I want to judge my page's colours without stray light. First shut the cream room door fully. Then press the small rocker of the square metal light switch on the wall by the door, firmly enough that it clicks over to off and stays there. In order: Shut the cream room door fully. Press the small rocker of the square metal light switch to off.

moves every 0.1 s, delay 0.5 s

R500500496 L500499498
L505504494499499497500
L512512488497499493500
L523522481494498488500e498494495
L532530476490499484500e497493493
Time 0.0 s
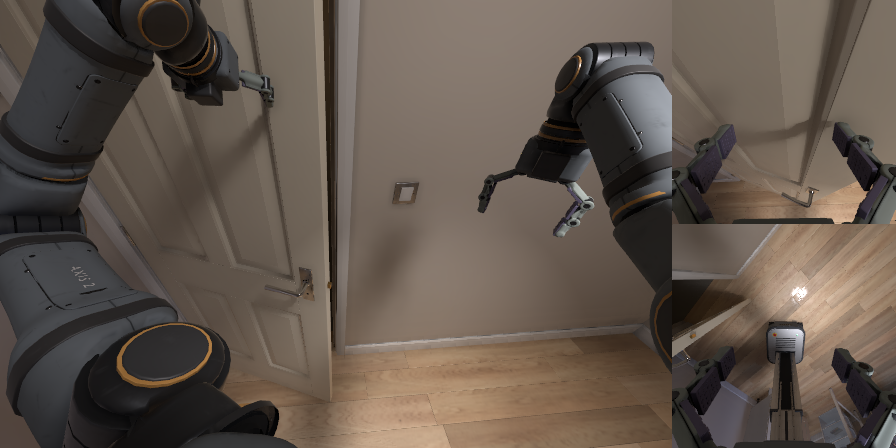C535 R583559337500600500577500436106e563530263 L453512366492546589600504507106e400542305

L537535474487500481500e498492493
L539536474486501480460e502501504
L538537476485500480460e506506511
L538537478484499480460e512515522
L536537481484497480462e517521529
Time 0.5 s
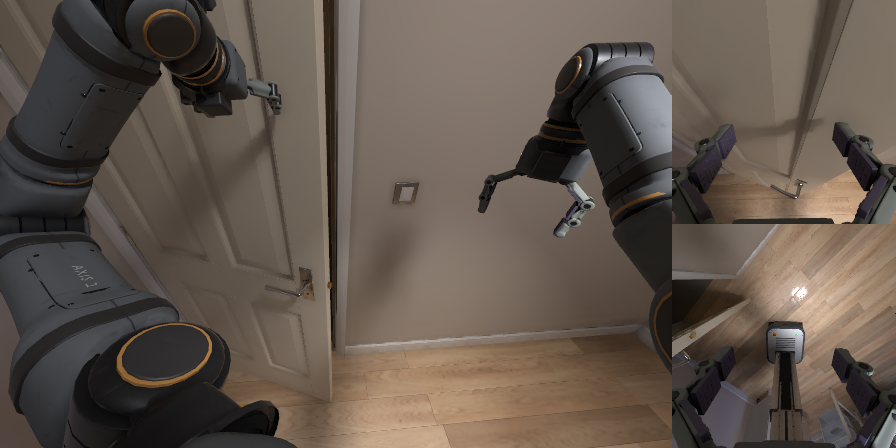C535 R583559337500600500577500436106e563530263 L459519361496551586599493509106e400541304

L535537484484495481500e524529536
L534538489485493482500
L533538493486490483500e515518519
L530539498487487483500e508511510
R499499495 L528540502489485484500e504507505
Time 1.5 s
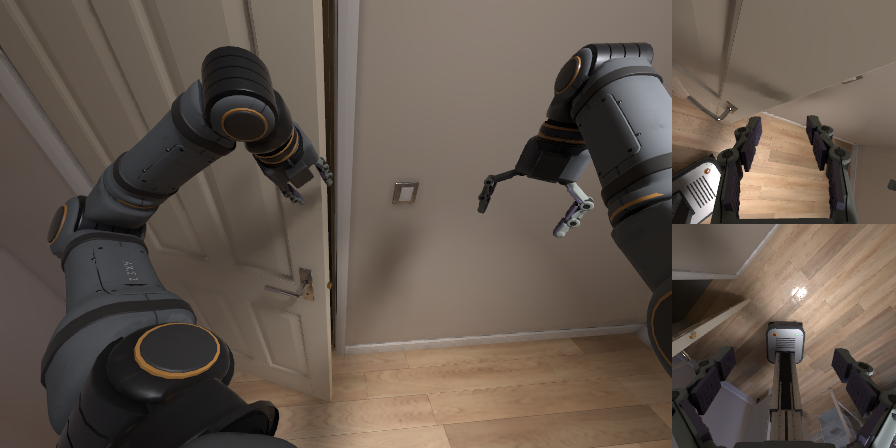C535 R583559337500600500577500436106e563530263 L489552351521575563577448536054e408552318

L519558512495480487500e525566498
L516562510495480487500e527572487
L513566507495480488500e528577476
L510568503495481490500e529580464
L506570497495481492500e531579452
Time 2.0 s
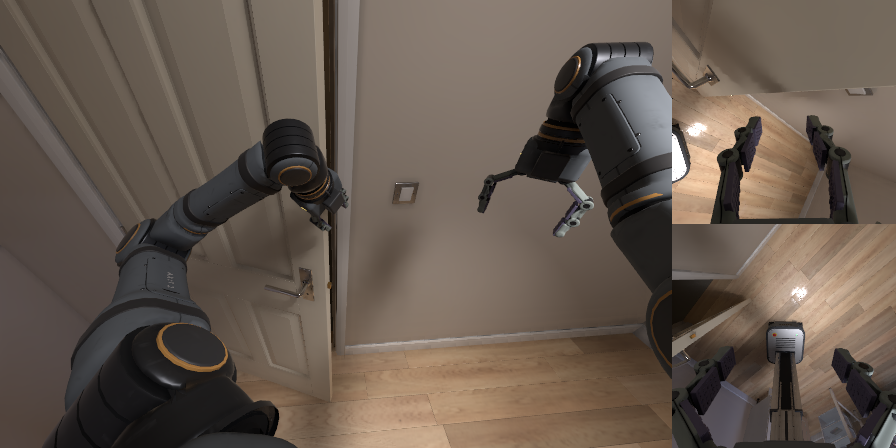C535 R583559337500600500577500436106e563530263 L498572357521577560554440558054e419572325

L501570490495481494500
L496569482495481498500
L490565476495482501500
L484558471495483506500
L476549469496484510500
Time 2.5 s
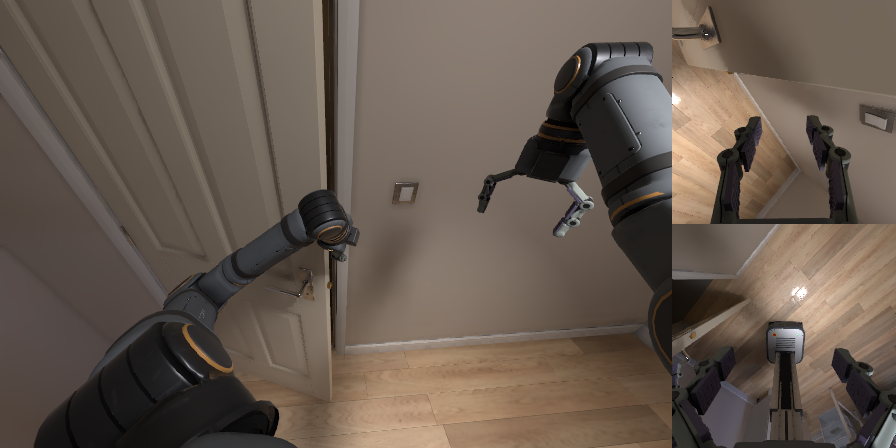C535 R583559337500600500577500436106e562529263 L505600361518579559524438575054e431604315

L467537471497484515500
L459524475500484518500
L453511483503485521500
L450501490506486521500
L449495497509486521500
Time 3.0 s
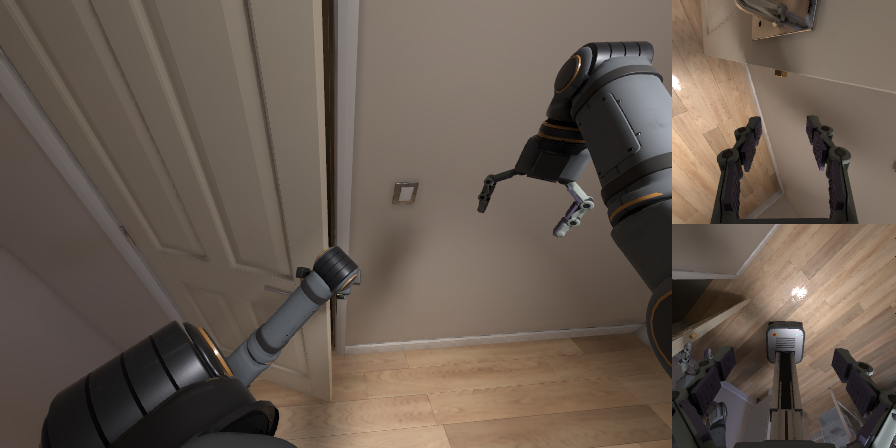C535 R583559337500600500577500436106e562530263 L502624353505582556505443582054e443625289

L450492502511487520500
L451493506513488519500
L452495510515490519500
L453502513517491518500
L456509516516494516500
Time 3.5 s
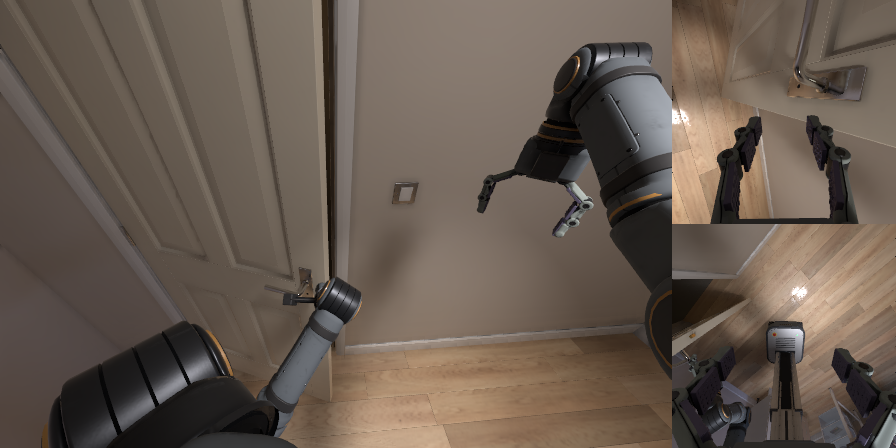C535 R583559338500600500577500436106e562530264 L482632345470577556500442581054e454631261

L464517523512496511500
L473521528
L481519527
L488514521
L493507511
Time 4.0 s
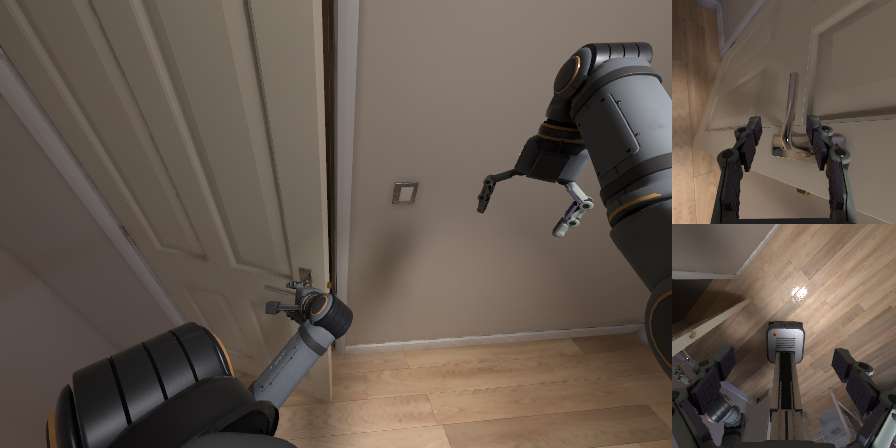C535 R583559338500600500577500436106e562530264 L463632349444554563505427568054e438628261

hold
hold
hold
hold
hold
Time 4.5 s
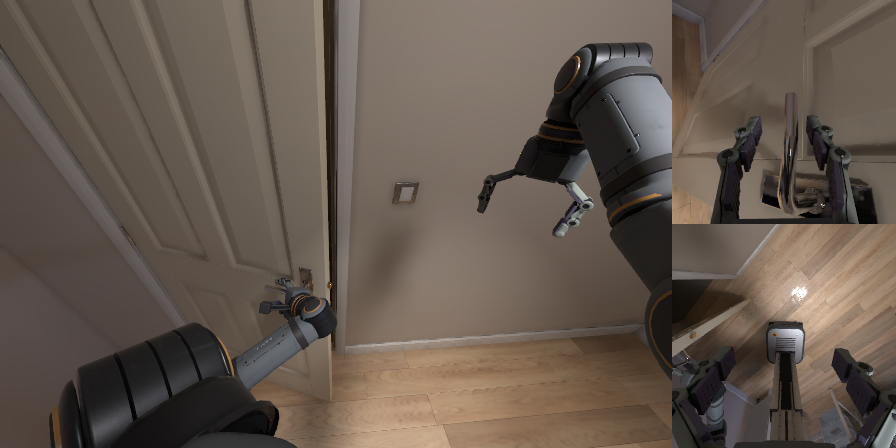C535 R583559337500600500577500436106e563530263 L455640359440547564508423564054e424621273

hold
hold
L501498498
hold
L501498498
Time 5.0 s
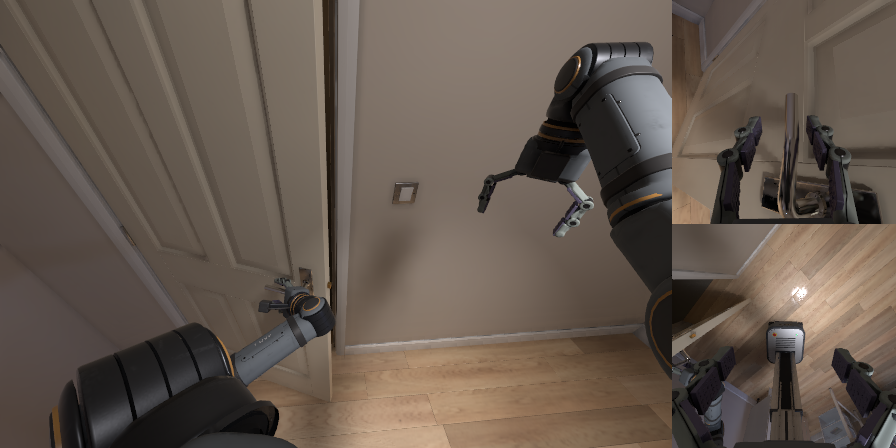C535 R583559338500600500577500436106e563530263 L454640359440547565508424564054e423620274

hold
hold
L500496499500500500460
L501494499500500500460
L501495499500500499460
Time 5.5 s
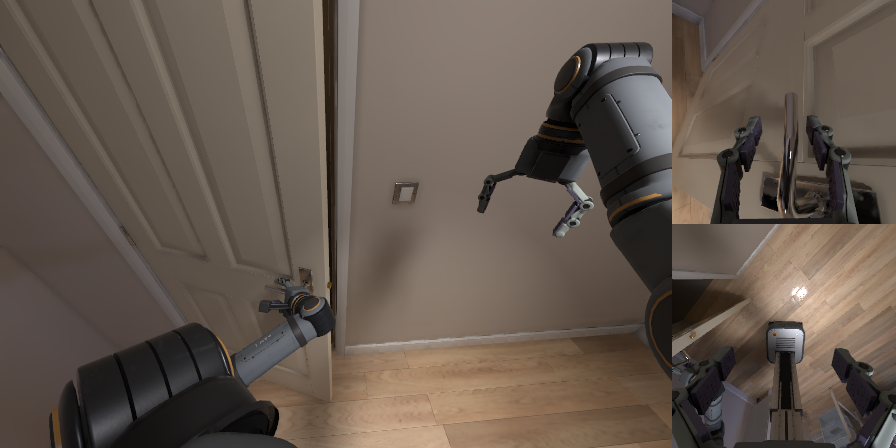C535 R583559338500600500577500436106e563530263 L455640359440547565509424564054e423621274

L501499499500500497460
L502503503499499493460
L504507507498499489500
L508510515498498486500
L512510523497496485500
L515511532497495484500
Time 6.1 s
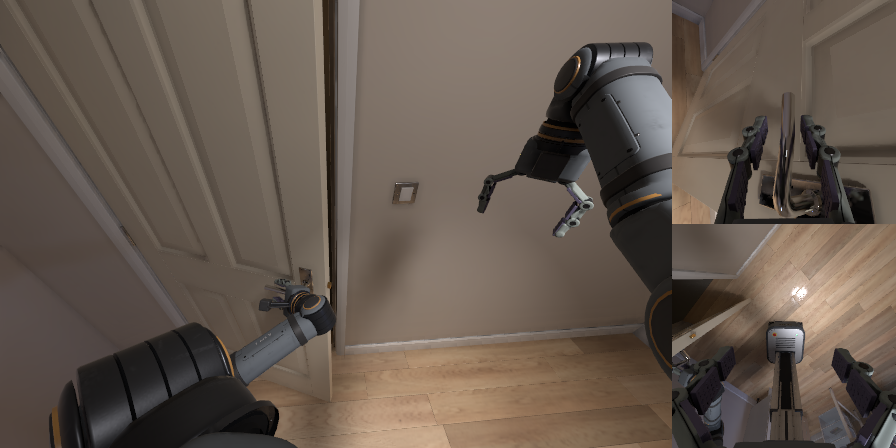C535 R583559338500600500577500436106e563530263 L455639359441548565508424564027e423620275

L518511540497495484500
L520511548498495484500
L522511554499495485500
R500500498 L522511558500494485500
L521510558501494486500
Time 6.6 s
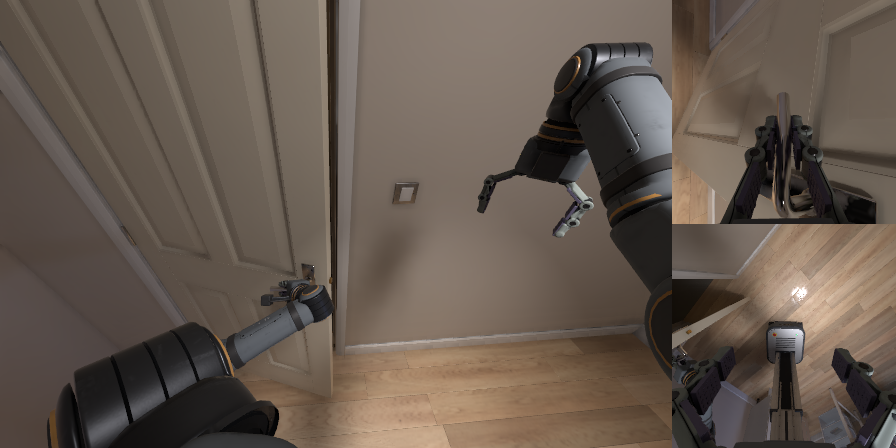C535 R583559338500600500577500436106e563530264 L459643367448560561491426566015e422616287

L518507557501494490500
L515504553501495494500
L511501547501496498500
L509500539502497500500
L507500530502498501500
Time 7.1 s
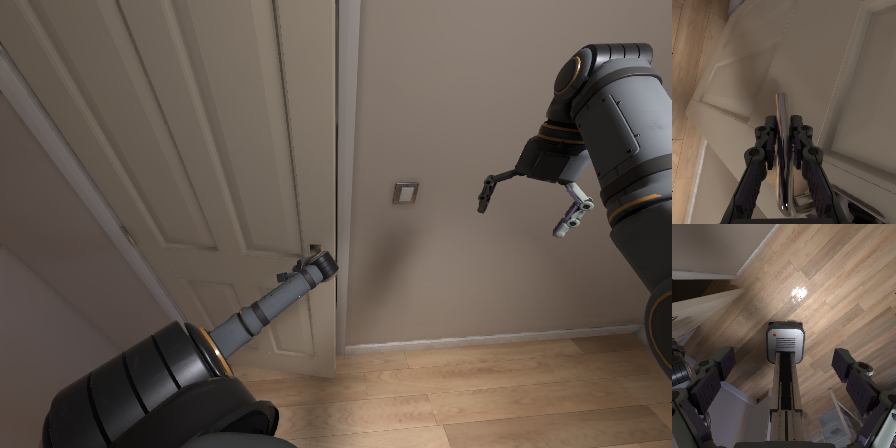C535 R583559338500600500577500436106e563530264 L466648390457573553467432566016e435617301

L507500522502499501500
L506499515
L506500510
L506499508502501501500
L506500507
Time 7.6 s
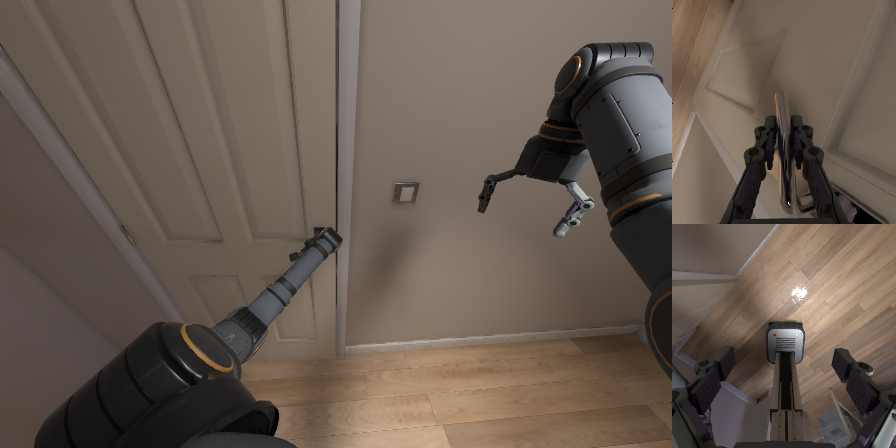C535 R583559338500600500577500436106e563530263 L468649410457575549458435563016e451614312

L506500507
L506499506501501502500
L503495506501501508500
L500491504500501514500
L497487503499501520500
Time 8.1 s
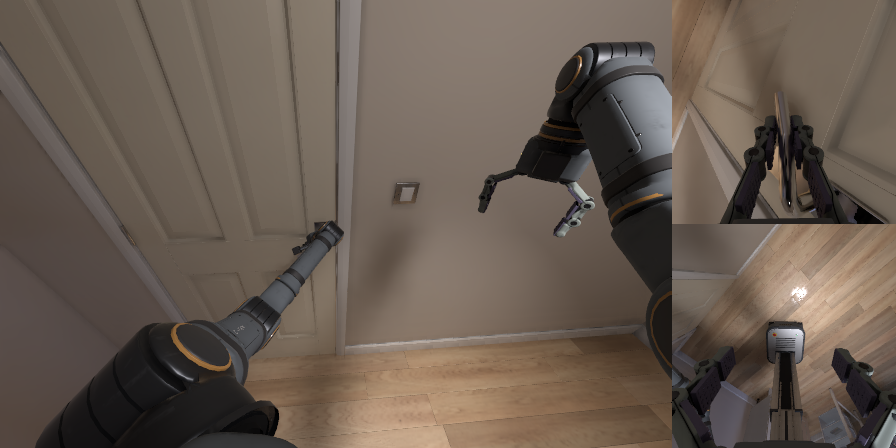C535 R583559337500600500577500436106e564530263 L469648416456575549456434561016e457612316

R501501499 L497484502499501522500
L497482501499501523500
L498482500500502522500
L500484499500502519500
L501486498500501515500
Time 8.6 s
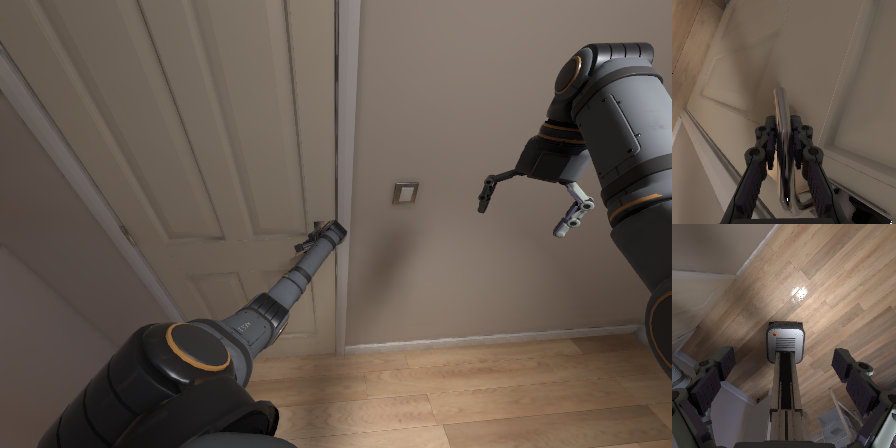C535 R583559338500600500577500436106e563530264 L467647418446569548465430562015e462611318

L502488497500501510500
L502490497500501507500
hold
hold
R500500494
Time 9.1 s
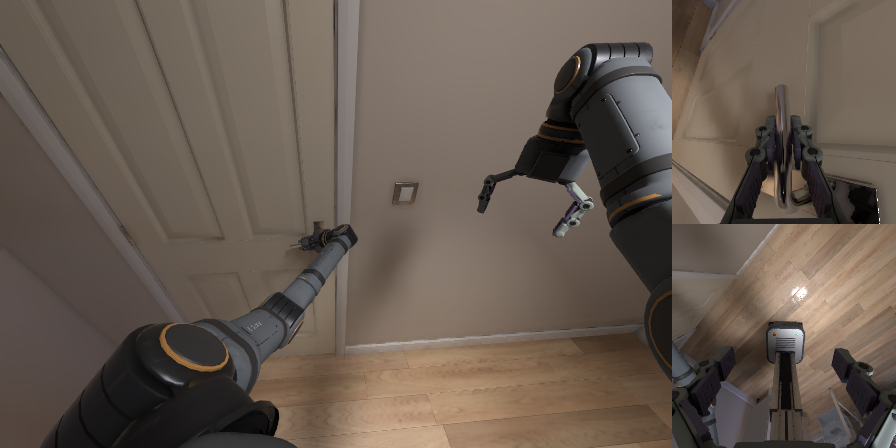C535 R583559338500600500577500436106e563530263 L465641417429551547487424564014e469610317

hold
hold
L503496497500500499539
L503497496
L503496494
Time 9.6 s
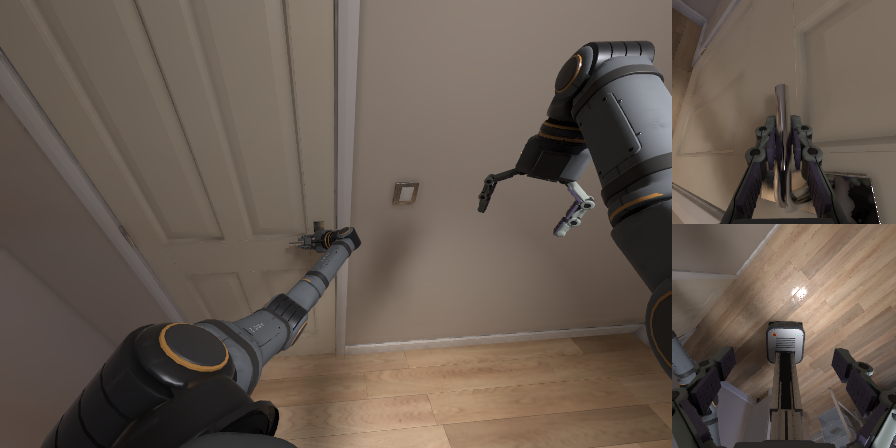C535 R583559337500600500577500436106e563530263 L465640416426547548493424564014e470611316

L504494490
L507489484
L514482479
L525474474500502499500
L535468472500505498500
L546466478500510495500
L553467488501513493460
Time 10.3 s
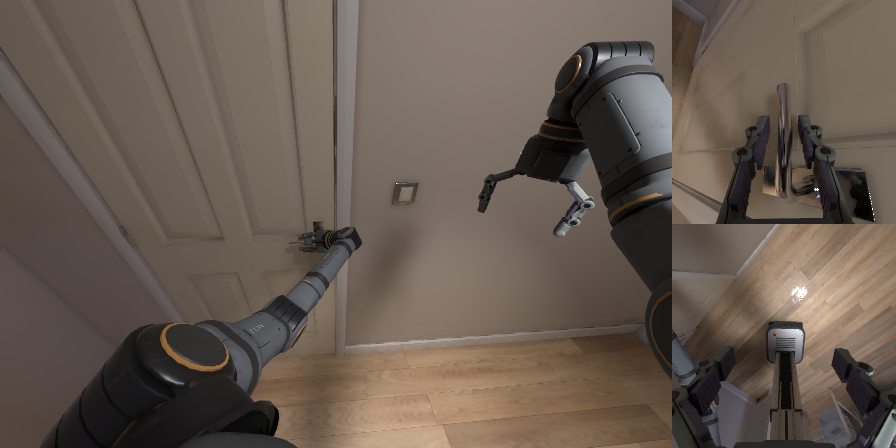C535 R583559337500600500577500436106e562530263 L466638414426547548493424564047e469612315

L557470498501516492460
L559471505501517491460
L560472508501518491460
L560472509501518491460
L561472508501518491470
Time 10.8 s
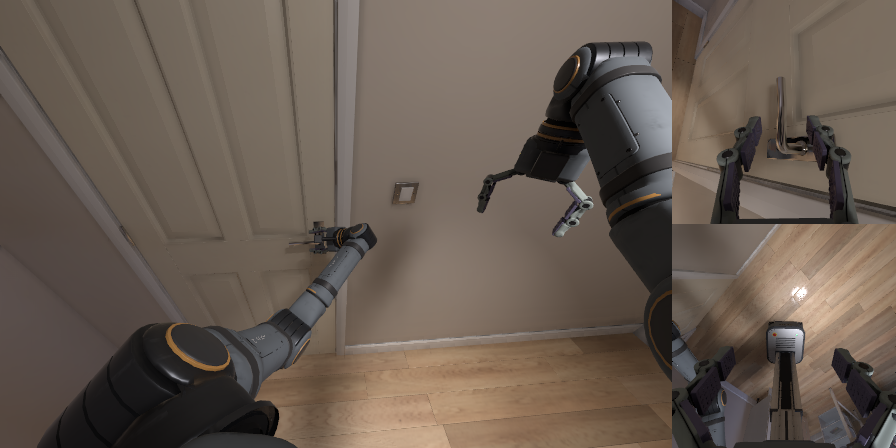C535 R583559337500600500577500436106e562530263 L482626406434551555495424565054e473616310

L561471507501518491500
L561471506501519491500
L561471506501519491500
L561471506501519490500
L561471506501519490500
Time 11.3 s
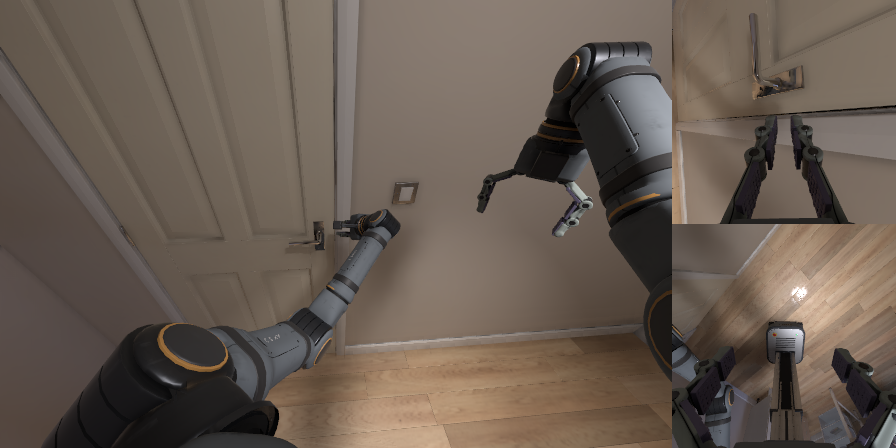C535 R582559338500600500577500436106e562530263 L507615410457558569501423564002e485612309

L561471506502519490500
L560471508502518490500
L560471511502518490500
L557472514502518491500
L548476514502516492500
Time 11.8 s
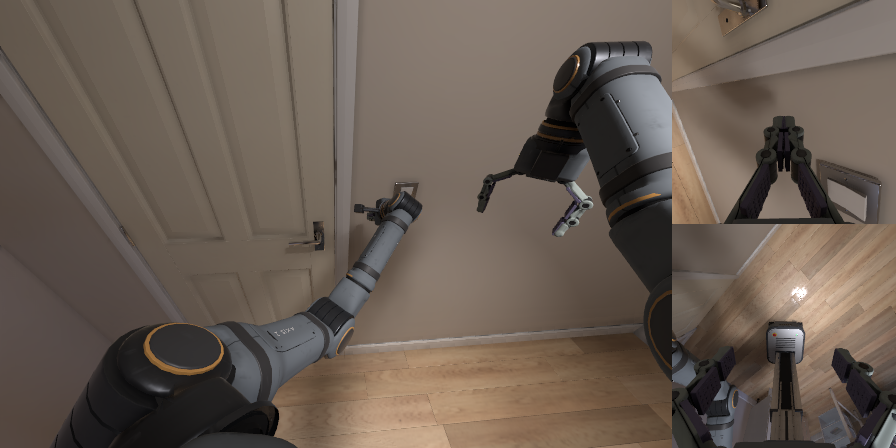C535 R582559338500600500577500436106e562530263 L533603413484561578508422562000e496604312

L536481512502513493500
L521488507
hold
hold
hold
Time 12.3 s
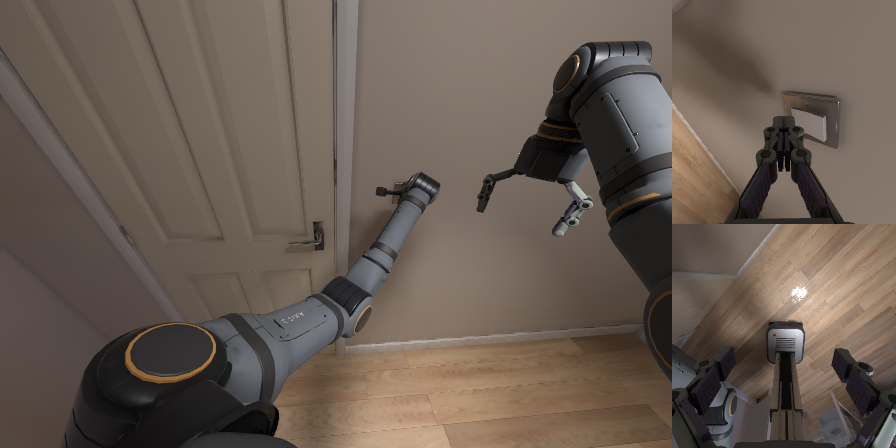C535 R582559338500600500577500436106e562530263 L557592419512559580513419558000e503592316

hold
hold
hold
hold
hold
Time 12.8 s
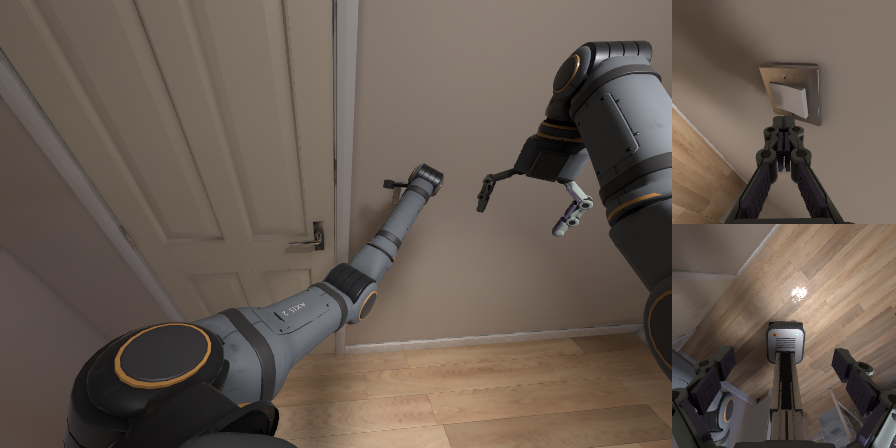C535 R582559338500600500577500436106e562530263 L563589422519558579514418556000e504588318

L499501504
L499502510
L499502514
L499500512
L499499509
L500498505
L499498502
hold
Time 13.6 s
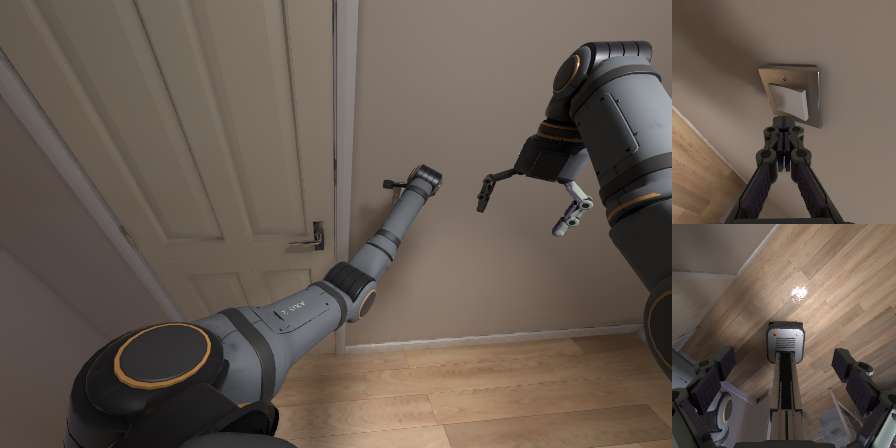C535 R582559338500600500577500436106e562530263 L562590424519558579514418556000e503586320

hold
hold
L501499486
L500499471501500500540
L492498456500501500540
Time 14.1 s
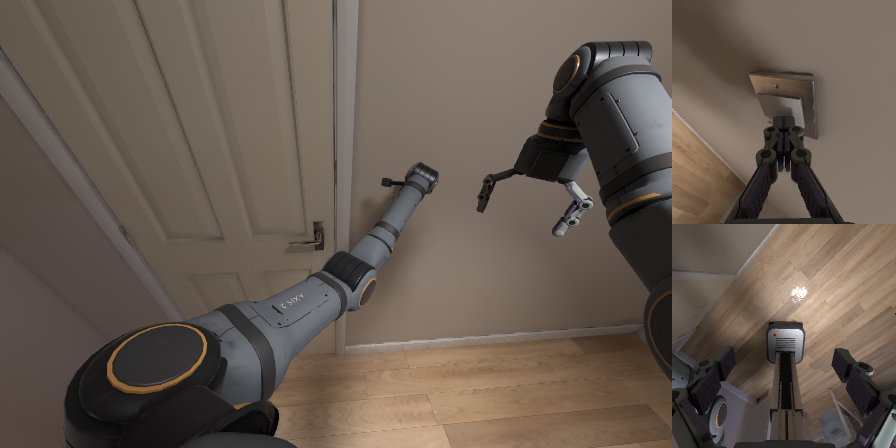C535 R582559338500600500577500436106e562530263 L562591428519558579514418556000e504583321

L482493448500500500540
L471489445500500500540
L466488446500500500540
L466489454500500500540
L472491465500499501540
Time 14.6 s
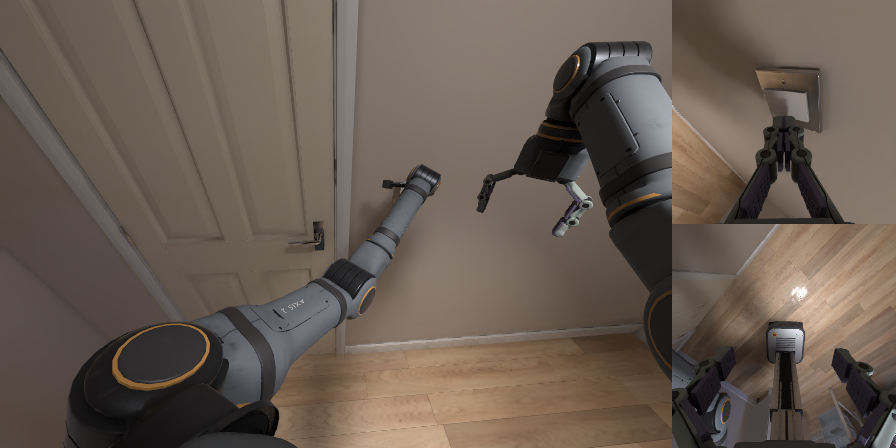C535 R582559337500600499577500436106e562530263 L562591421520557579514418556007e503590317

L482494478499499501540
L492497489499499501531
hold
hold
hold
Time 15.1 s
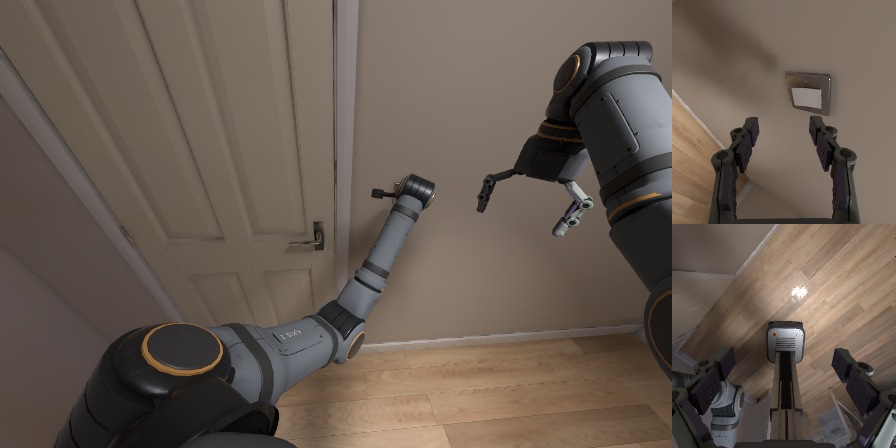C535 R582559337500600500577500436106e562530263 L550586401521557580514418555075e498607307

hold
hold
hold
L500498498
hold
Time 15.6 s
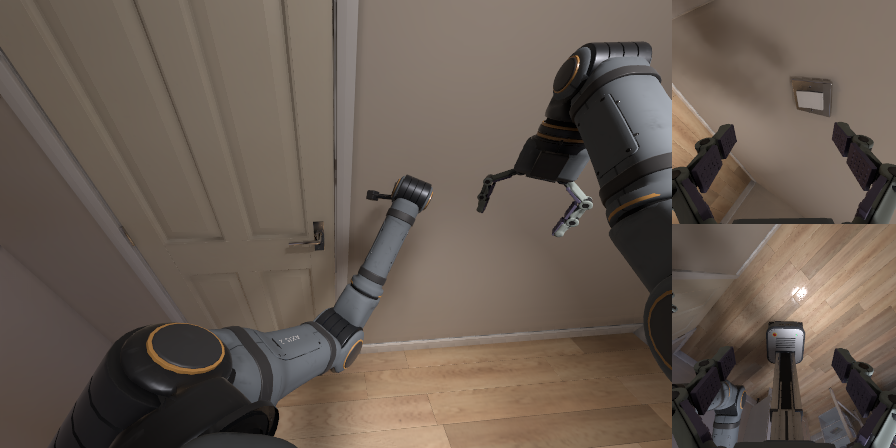C535 R582559338500600500577500436106e562530263 L548586398520557579514418556106e498608306

hold
hold
hold
hold
hold
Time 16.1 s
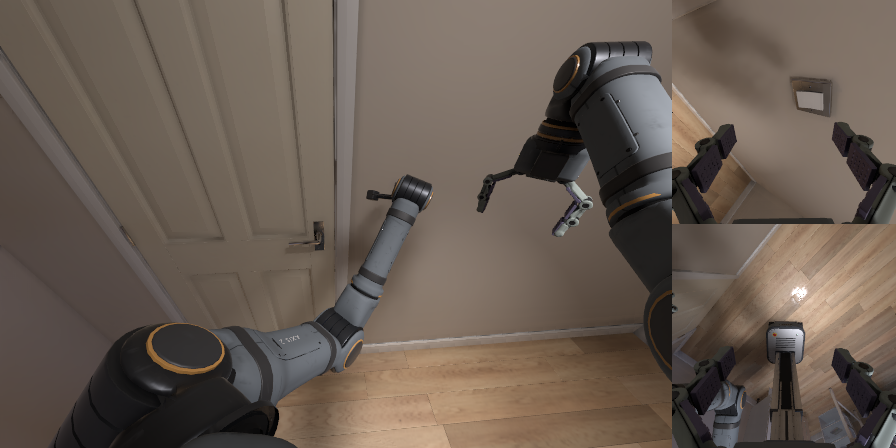C535 R582559338500600500577500436106e562530263 L548586398520558579514418556106e498607306

hold
hold
hold
hold
hold
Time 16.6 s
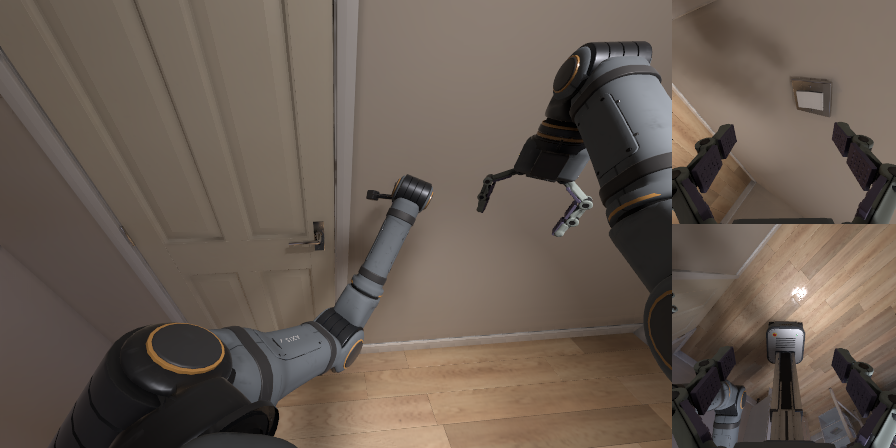C535 R582559338500600500577500436106e562530263 L548586398520558579514418556106e498607306

done
